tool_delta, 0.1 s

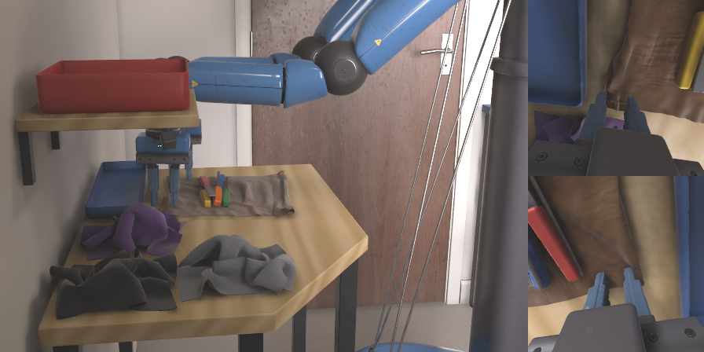R -185 387 1423, 0 100 0, -100 0 -6, 23. L -187 369 1183, -2 100 0, 100 2 6, 26. Base. Camera 402, 0 27 96, 100 0 0

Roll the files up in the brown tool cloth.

R500510500500500500503 L500500509498500500500 B500500500
